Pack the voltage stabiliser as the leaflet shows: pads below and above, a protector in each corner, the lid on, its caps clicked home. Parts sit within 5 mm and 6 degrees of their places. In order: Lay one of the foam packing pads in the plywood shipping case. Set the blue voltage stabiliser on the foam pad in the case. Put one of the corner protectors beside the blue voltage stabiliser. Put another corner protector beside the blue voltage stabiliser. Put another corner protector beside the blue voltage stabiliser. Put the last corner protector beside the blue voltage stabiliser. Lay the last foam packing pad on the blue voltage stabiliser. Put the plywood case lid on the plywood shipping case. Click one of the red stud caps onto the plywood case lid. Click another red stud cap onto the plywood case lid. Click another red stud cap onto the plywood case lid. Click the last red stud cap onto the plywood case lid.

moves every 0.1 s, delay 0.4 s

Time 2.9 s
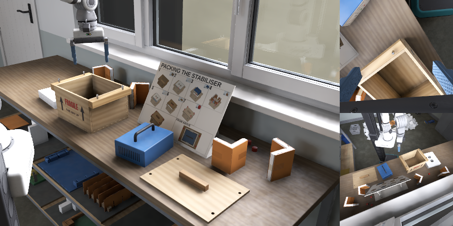C526 R420611590501600500405501470110e363520524

B510506533
R498499500 B504505518
R506499497 B507506512
B515507512
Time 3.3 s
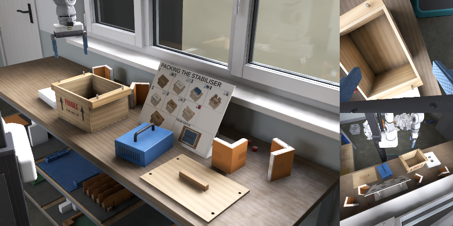C526 R396611611500600500413500451110e353520535

R496501502 B524506510
B532505509
B539504510
B544504514
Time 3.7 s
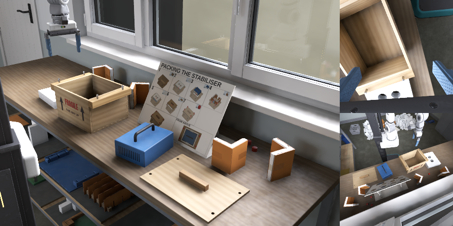C526 R388611616500600500416500446110e349520538

B548503519
B551504523
B552504525
B551503525
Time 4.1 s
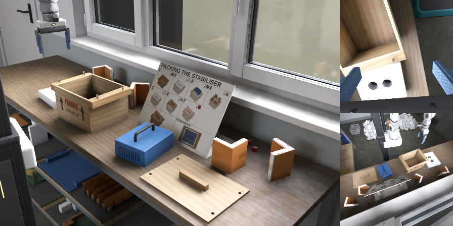C526 R372611630501600500419501442110e338520551

B548503524
B543504522
B538504520
B531504514
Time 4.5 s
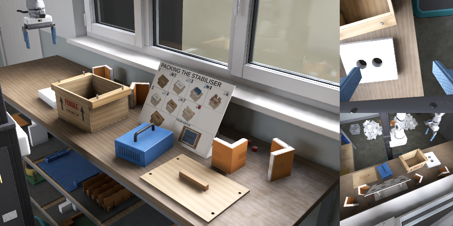C526 R351611650501600500423501436110e322520569

B522505508
B513505502
hold
hold
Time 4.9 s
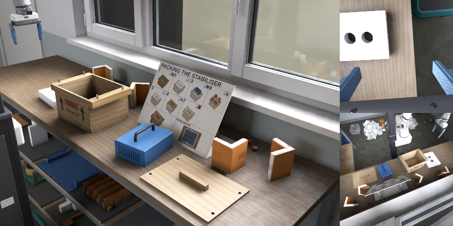C526 R331611665501600500428501431110e309520582

R506508502500500500460 B500500500
R511517505499501499460
R518527509499501499460
R523533511499501499460
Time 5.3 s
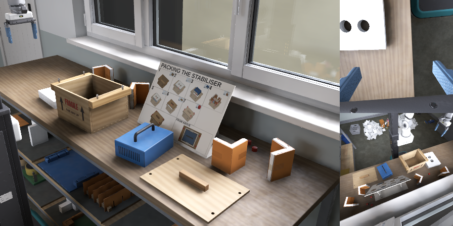C526 R326611669501600500429501430110e307520584

R526538511499501499460
R527541512499501499468
R527541512499501499500
R527541513499501498500
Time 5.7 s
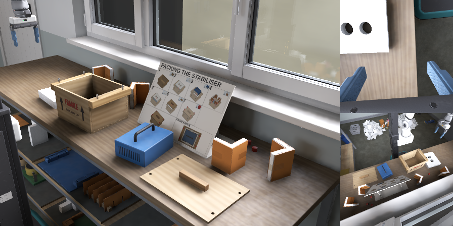C526 R332619671502600499428500431085e310523592

R528540513
R527541512500501498500
R528541512499502498500
R527540513
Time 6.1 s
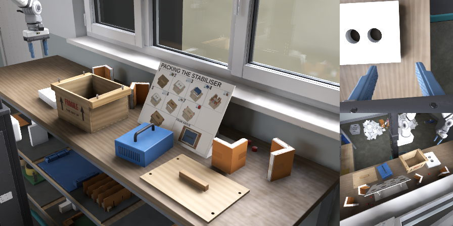C526 R343637677503600497427500432049e317530607

R526538512499501499500
R523534510500501499500
R518527508500501499500
R512518506
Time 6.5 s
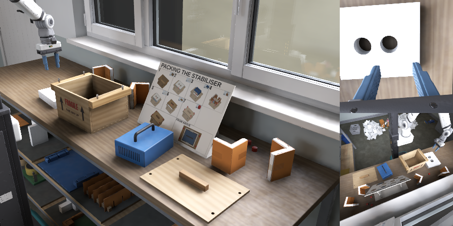C526 R355654682505600495426500433048e326540620

R506509503500500499500
hold
hold
hold
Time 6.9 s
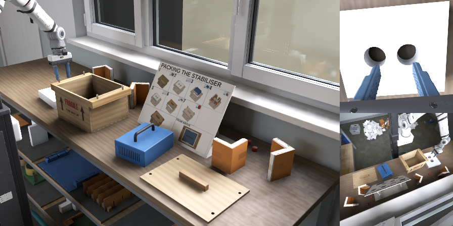C526 R364668687506600494425500434048e332548627

hold
R500508500500500500497
R500516501500500500496
R501522501
R501523500500500500497
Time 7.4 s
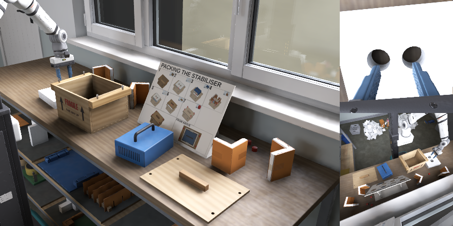C526 R365669687506600494425501434048e332549628

R500523500
R500521500500500500497
R500518501
R500515500
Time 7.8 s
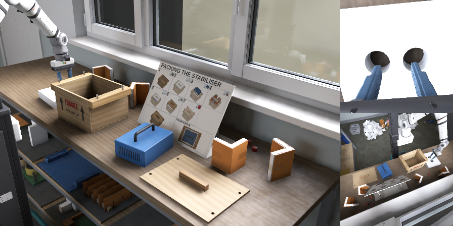C526 R365676687506600494425501434042e334553632

R500508500
hold
hold
R500500500500500500497
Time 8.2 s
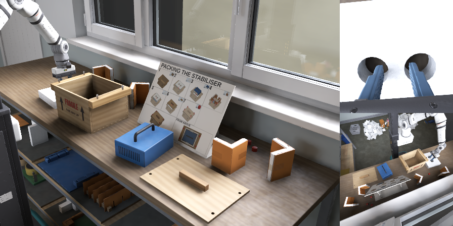C526 R365685688506600494425501434039e336558635

R500500500500500500496
hold
R500500500500500500497
R500500500
R500500500500500500497
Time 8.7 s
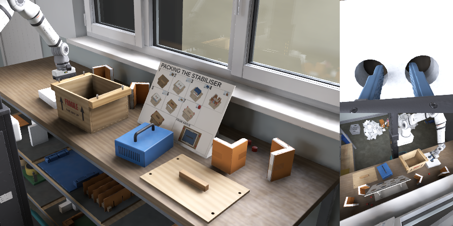C526 R365686688506600494425501434039e336559635

hold
R500499500500500500497
hold
R500500500500500500497
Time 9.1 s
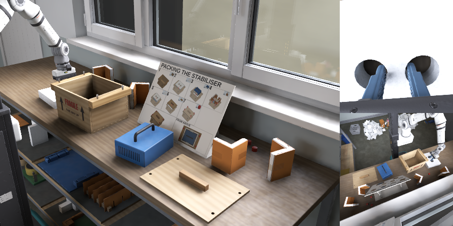C526 R365686688506600494425501434029e336559635

hold
hold
R500500500500500500497
hold
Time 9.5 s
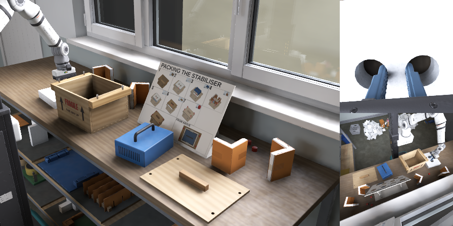C526 R365686688506600494425501434024e336558635

R500500500500500500496
R500500500500500500509
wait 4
R500489500500501500500
R502477501500502500500
R508463506500506500500
R515456511499510500500
R519452514499513500500
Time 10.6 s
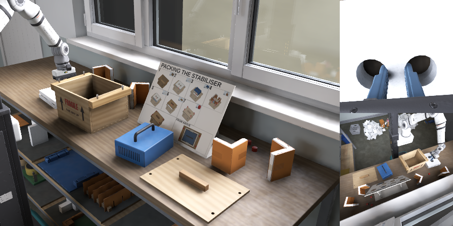C526 R365686687506600494425501434023e335558635

R520451514499514499500
R520450515499514499500
R520450515499514499500
R522451513498515500500
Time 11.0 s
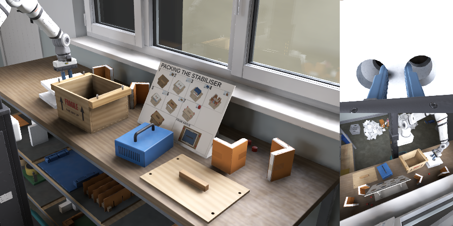C526 R369669691506600493418501443023e335552630

R524453509498516500500
R528457500499517500500
R532462490499519499500
R536472477498519500500
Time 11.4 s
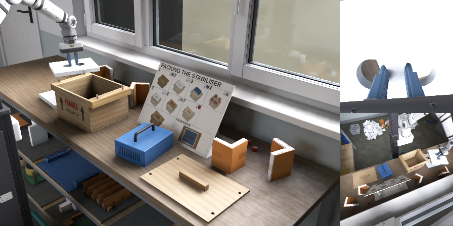C526 R378648697505599491408501461023e337551628

R537482467498518500500
R536491460498516500500
R534496456499515500500
R534500456499514500500
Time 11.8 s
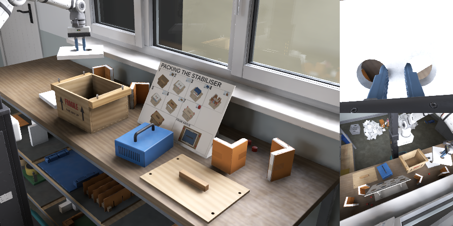C526 R390630695503599488401501487023e342552625

R534500455498514500500
R531501454498515500500
R527504453498516500500
R520509451499516500500
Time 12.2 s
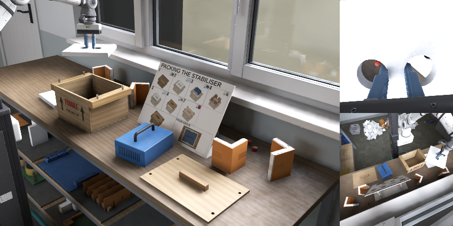C526 R406627679499599486401500511023e349549617

R512513449499517500500
R500518450498517500500
R490522452498517501500
R482525457498515501509
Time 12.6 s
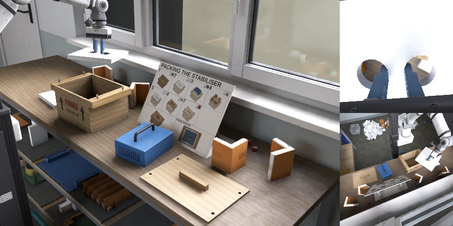C526 R419628659495599484406501533022e355546608

R478524463499513501500
R480520473499510501500
R486513481499507500500
R494506491500504500500
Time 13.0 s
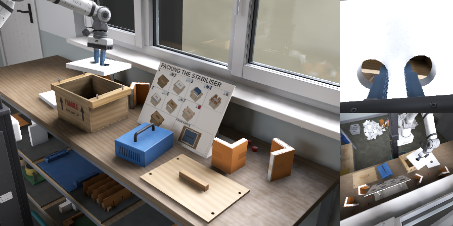C526 R418637638490598484417501555022e354540598

R498502497
hold
hold
R500503501499500500500
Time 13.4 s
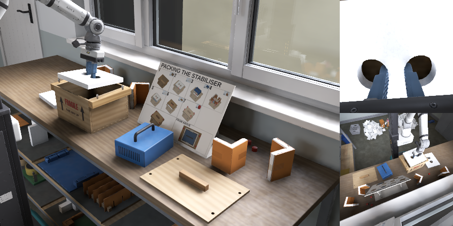C526 R411644627488598485425501566022e352537594

R501508501499499501500
R501512501
R500512500500500500500
R500512500
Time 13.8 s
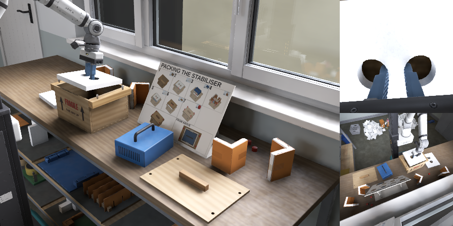C526 R411645627488598485425501566022e353538594

R500513500501500498500
R500515500504500496500
R499516500507500494500
R500523500506500495500
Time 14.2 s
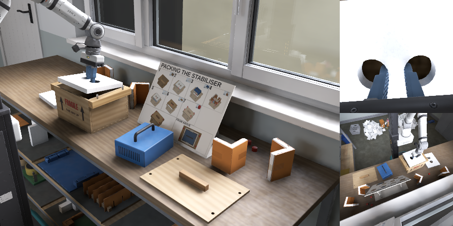C526 R411650627487598484425501566022e355540596

R500531500504500497500
R500536500502500498500
R500537500
R499539500
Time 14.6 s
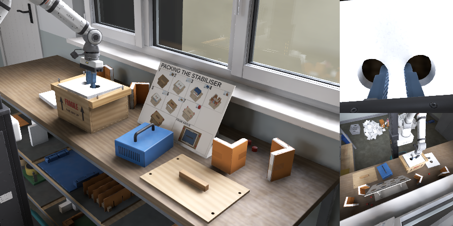C526 R411657627493599491425501566022e355540595

R500539500
R500534500
R500528500
R500521500
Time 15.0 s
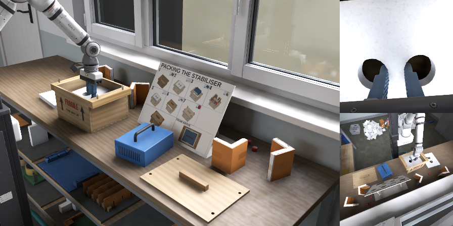C526 R411672627495600493425501566022e362547599

R500515500
R500507500
hold
hold
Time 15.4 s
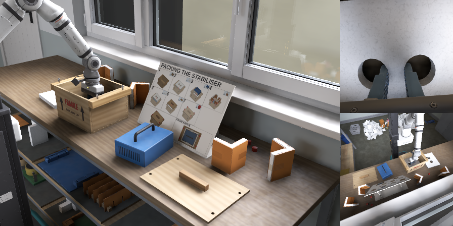C526 R411686627495600493425501566022e367554602

R500500500500500500520
hold
hold
hold
hold
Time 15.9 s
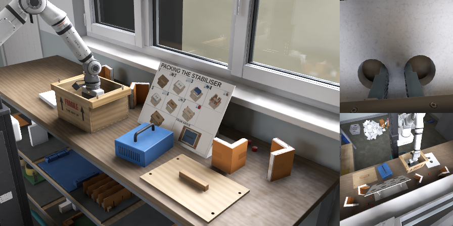C526 R411689627495600494425501566022e368555603

hold
hold
hold
R499488500
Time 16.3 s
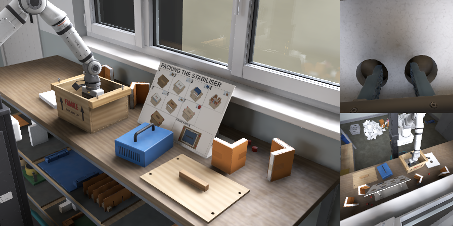C526 R411689627495600494425501566042e368555603

R500475500
R500460500
R500451500
R500445500
R500444500
R501444500
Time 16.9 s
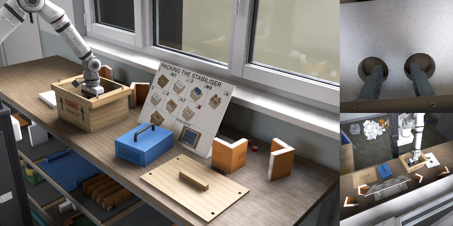C526 R411682627495600494425501566042e364549600

R503447496
R515464482500499500500
R529483467
R537496458501499500500
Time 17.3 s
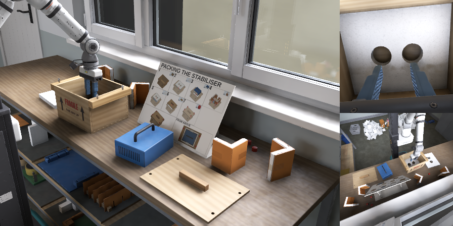C526 R411659627496600494425501566042e353538594

R537500456501498499500
R536501457501498499500
R537501457500498499500
R538502457500498499500
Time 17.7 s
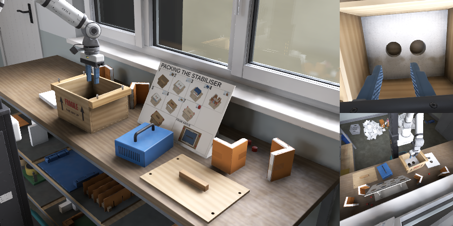C526 R420645618496600494424501565042e354536586

R537503457501498499500
R536505457
R537506457501499498500
R537507458501498498500
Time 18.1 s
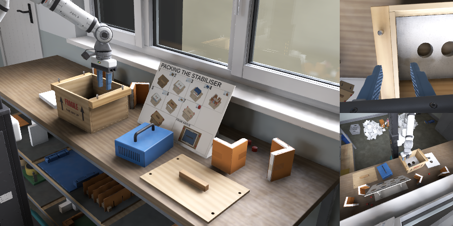C526 R436646600497600495422500563042e363540579

R536508458
R536510458500498499500
R536510458501498498500
R535510459
